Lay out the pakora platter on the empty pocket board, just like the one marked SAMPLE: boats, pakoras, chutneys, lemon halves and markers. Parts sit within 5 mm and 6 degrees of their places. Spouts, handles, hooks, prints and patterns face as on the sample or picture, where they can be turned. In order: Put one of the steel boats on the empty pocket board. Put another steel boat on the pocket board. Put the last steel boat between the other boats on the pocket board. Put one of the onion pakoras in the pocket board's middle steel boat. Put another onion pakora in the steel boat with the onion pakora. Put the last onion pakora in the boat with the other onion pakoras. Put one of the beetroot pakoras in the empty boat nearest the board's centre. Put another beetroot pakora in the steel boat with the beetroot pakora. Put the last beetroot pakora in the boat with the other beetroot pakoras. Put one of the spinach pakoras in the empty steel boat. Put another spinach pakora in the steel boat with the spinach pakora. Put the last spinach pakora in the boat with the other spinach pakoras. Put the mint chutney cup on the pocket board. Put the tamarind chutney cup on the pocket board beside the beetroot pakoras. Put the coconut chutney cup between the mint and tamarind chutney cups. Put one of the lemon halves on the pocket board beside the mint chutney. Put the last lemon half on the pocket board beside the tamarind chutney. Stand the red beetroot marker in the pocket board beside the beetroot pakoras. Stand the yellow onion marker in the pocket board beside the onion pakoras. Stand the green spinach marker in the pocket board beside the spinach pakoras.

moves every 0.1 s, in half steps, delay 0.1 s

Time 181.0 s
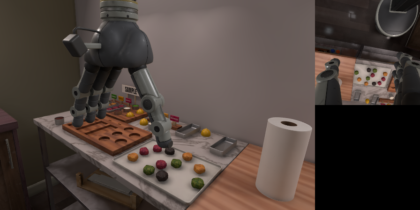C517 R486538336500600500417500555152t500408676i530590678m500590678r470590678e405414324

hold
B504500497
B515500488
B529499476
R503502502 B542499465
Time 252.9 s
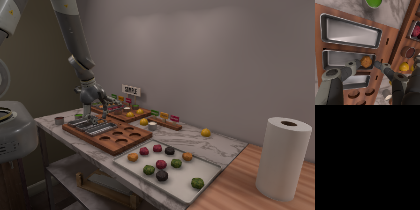C517 R436587475514596524549472583037t500469676i530624657m500529678r470625657e420437404

R526444482498492499500
R549448465494484498500e505478440
R569466453492478499500e511486448
R575486447492476499500e529496457
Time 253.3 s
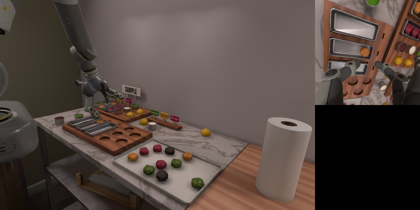C517 R444576470514596523541474587040t500467676i530624657m500531678r470625657e421433392

R586498442490474498500e540502462
R589500439490472498500e543504465
R587500439492472499500
R588500437490472498500
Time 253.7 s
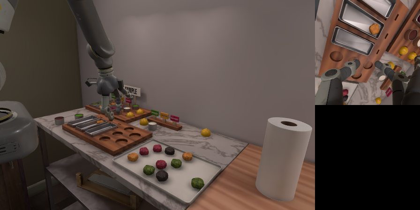C517 R460575459511598519525479595041t500467676i530624657m500531678r470625657e428433385

R590500437489472500500
R590500437491470501500
R590500437492470499500
R588500437492472499500
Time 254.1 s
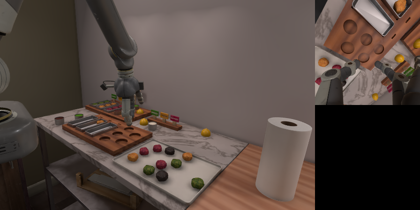C517 R482575443506599514500486599041t500467676i530624657m500531678r470625657e440436375

R587500439492472499500
R590500437491470501500
R590500437491470501500
R589500439494472500500
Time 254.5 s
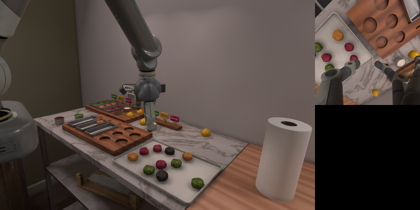C517 R501575429503600509478492597041t500467676i530624657m500531678r470625657e450441368

R587500439493472502500
R588502437493472502500
R586510440493472502500
R581522443493474502500
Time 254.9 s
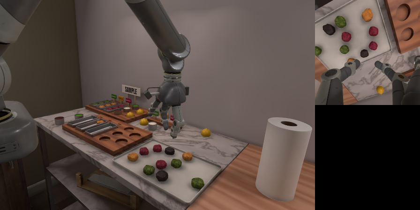C517 R521575415500600505457496590041t500467676i530624657m500531678r470625657e460449362

R560532459496480500500e544542480
R532538478498490499500
R512526492498496499500
R503510499
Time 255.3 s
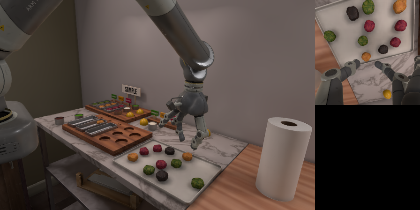C517 R532582408498600502447497585041t500467676i530624657m500531678r470625657e467455359

hold
hold
hold
R499520502501500498500
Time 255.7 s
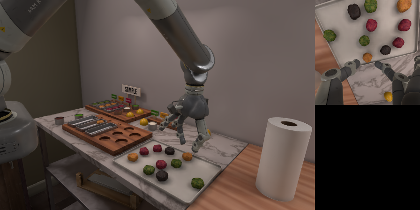C517 R532583407498600502446498584041t500467676i530624657m500531678r470625657e468456359

R497540501503502499500
R497546501
R500536500
R499522502
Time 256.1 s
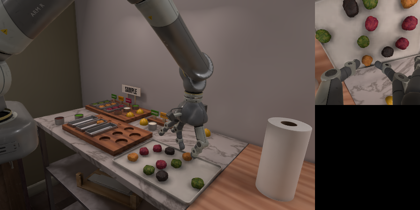C517 R532590407498600503447497585041t500467676i530624657m500531678r470625657e470459359

Rt500504500m500496500
R500502500t500512500m500488500
Rt500512500m500488500
Rt500502500i500499501m500497499r500499501
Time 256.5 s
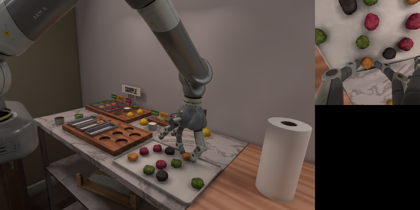C517 R532593408499600503447497585034t500470676i530624657m500527678r470625657e472461360

Rt500502498i500496504m500493496r500496504
Rt500505497i500493506m500488495r500493506
Ri500492506m500489496r500492507
R500496500t500508497i500492506m500489497r500490508
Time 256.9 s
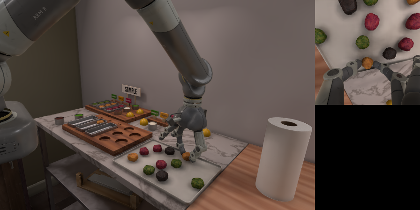C517 R532593408499600503447497585030t500472676i530621660m500525677r470621660e472461360

R500476500t500508498i500492506r500493505
R495452502500498500500i500492505r500494504
R472440513500486500500i500492505r500496503
R447442527500476500500i500492505r500495503
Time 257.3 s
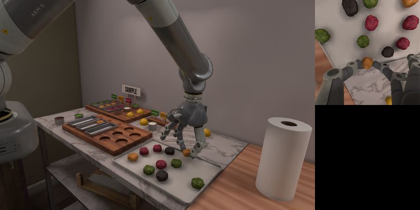C517 R531588408499600503446497584029t500472676i530611667m500525677r470610669e469458359

R431462536498468499500i500492505
R425484540498464499500i500492505r500498501
R423498541500464500500i500492504r500497501
R423500541500464500500r500497502
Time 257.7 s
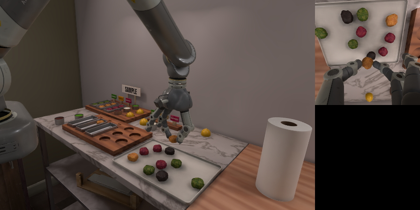C517 R517579415499600502428498570029t500473676i530601673m500525677r470605672e461449361

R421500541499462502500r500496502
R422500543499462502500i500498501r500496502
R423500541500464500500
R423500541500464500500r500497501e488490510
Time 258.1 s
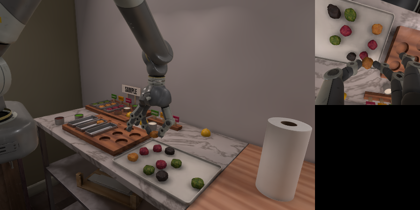C517 R500579424499600501411498546029t500473676i530596676m500525678r470601674e456445364

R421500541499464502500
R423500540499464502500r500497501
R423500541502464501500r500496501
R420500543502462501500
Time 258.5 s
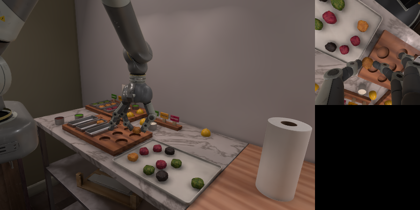C517 R483579433499600500402499520029t500473676i530595676m500525678r470597675e452443368

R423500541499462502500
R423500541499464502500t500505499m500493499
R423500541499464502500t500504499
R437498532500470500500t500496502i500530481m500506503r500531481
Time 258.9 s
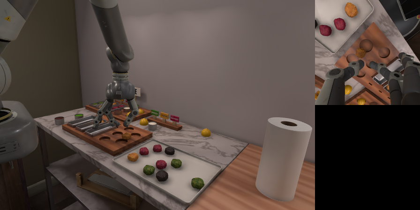C517 R465579443498600500400498492012t500479674i530595676m500514675r470594676e450442373

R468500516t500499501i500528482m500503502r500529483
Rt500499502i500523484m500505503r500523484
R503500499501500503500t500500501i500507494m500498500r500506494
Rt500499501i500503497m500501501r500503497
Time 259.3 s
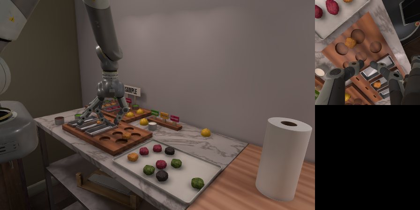C517 R457579447499600500402499478015t500479675i530621660m500517677r470621660e449441376

Rt500501500
R505496498t500494500m500508501
R519486490500502500500t500488500m500514500
R538482478500504500500
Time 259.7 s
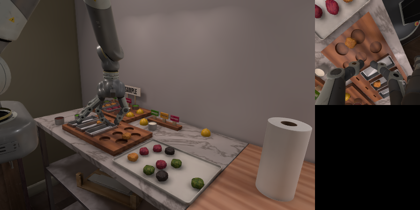C517 R458578446498600500402498478021t500476676i530624657m500521678r470624657e449441374

R562488466500508500500
R571500458499510502500
R558510466
R535514481500504500500
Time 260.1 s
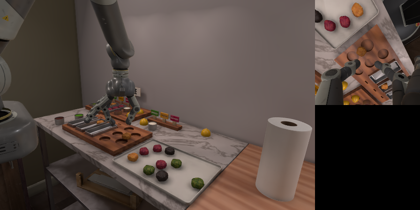C517 R469576440497600500401497483040t500467676i530624657m500531678r470624657e450441369

R514510492
R503502499
hold
hold
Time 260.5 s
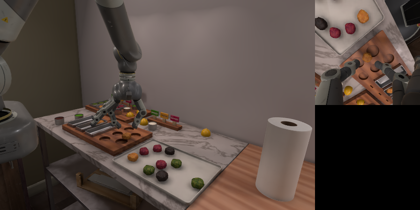C517 R474578437497600500401497485041t500467676i530624657m500531678r470624657e452443368

hold
R498520499498500499500
R497540501
R499544502
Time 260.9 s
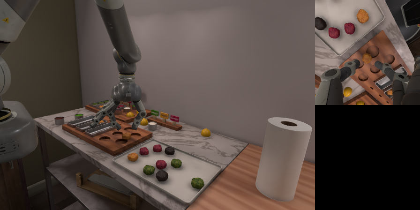C517 R474581437497600499401497485041t500467676i530624657m500531678r470624657e453443369

R500538500
R499522497
R500508500t500504500m500496500
R500502500t500512500m500488500
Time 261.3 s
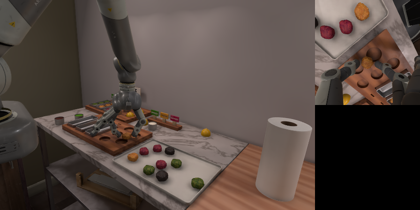C517 R474588437497600499401497485041t500467676i530624657m500531678r470624657e458447372

hold
Rt500501500m500498500
Rt500502498i500497503m500494497r500496503
R500502500t500505497i500493506m500489495r500493506
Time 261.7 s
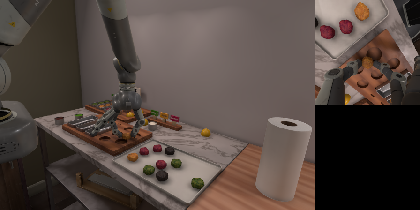C517 R474588437498600499401497485031t500472677i530624657m500526679r470624657e458447372

Ri500493506r500492506
R500496500t500508498i500492506m500489497r500492506
R500480500i500492506r500492506
R495462502500498500500t500508498i500492506r500492505
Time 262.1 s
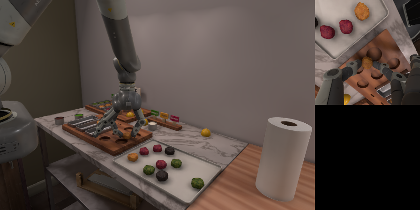C517 R474587437497600499401497485029t500472676i530615665m500524677r470614665e457446372

R471454515500490500500i500492505r500492505
R444458530500480500500i500492505r500492505
R425474540500474500500i500492505r500492504
R417488546500472500500i500492505r500492504
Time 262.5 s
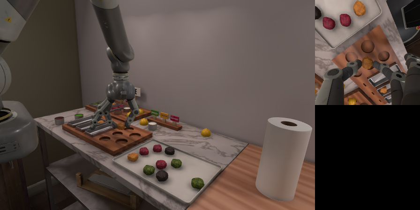C517 R463578443498600499404498472028t500473676i530605671m500524678r470604671e450442373

R417496546500470500500i500492504r500493504
R414500547500470500500
R414502547499470502500r500495503
R414502547499470502500i500497501
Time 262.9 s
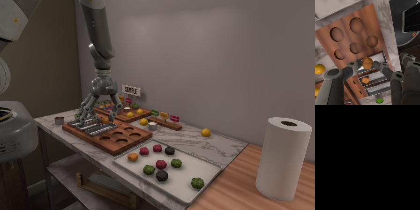C517 R446578452499600498412498453028t500473676i530597675m500524678r470598675e448441379

R419506545500470500500
R425512540500474500500e506518547
R447520527501482503500
R471524515501490503500
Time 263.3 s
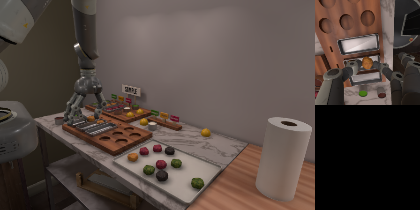C517 R429580461499600497423498436028t500473676i530595676m500524678r470595676e448444390

R489514507502496501500
hold
hold
R501500498
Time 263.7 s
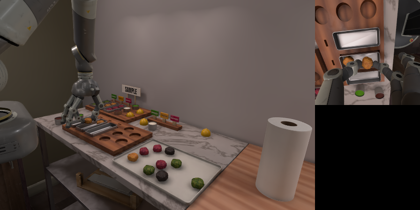C517 R427583463499600498425498434028t500473676i530595676m500524678r470595676e449447394

hold
hold
hold
R501514503
R500530504
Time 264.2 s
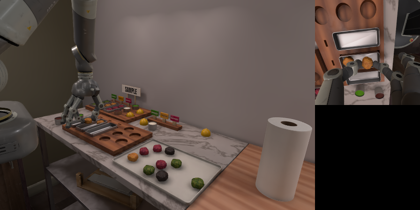C517 R427583463498600498425498434028t500473676i530595676m500524678r470595676e449447394

R501536503
R500530500
R500518500
Rt500506499m500492498
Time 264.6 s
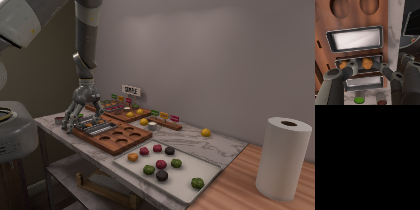C517 R427590463498600498425497434028t500473676i530595676m500524678r470595676e451450399

R501498498t500502499m500497499
Rt500499500m500501500
Rt500498500m500502500
Rt500497500m500502500
R502498501494500504500
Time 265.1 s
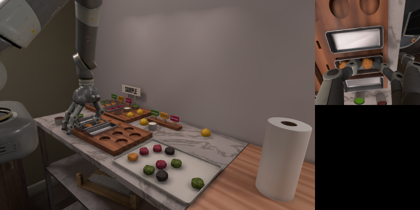C517 R427590463498600498425498434032t500471676i530595676m500526678r470595676e451450399

R502496501489500513500
R503496503484500520500i500511494m500501500r500511494
R501496503482500521500i500517491m500502500r500519489
R499496502482500519500i500517490r500520488
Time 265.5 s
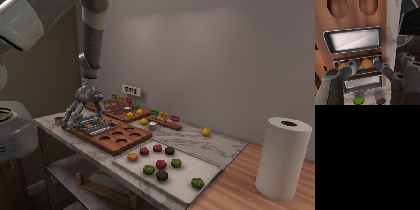C517 R427589463490599491426486434035t500469676i530597675m500527678r470597675e457455399

R498498499488500515500i500515490r500518488
R492500493i500513490r500511492
R488500487i500510492r500508494
R484498485i500507495
